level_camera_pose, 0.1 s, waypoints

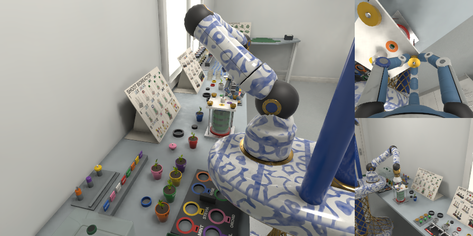R 275 408 955, -1 100 0, 100 1 7, 19, tips 0 -17 146, 16 9 146, -15 10 146. Base. Camera 602, -1 48 88, 100 2 0
R569602489499600500600501507019t500500500i500500500m500500500 B500500500

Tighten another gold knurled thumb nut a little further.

R569602489499600500600501506018t500526484i463487473m528474474 B500501500
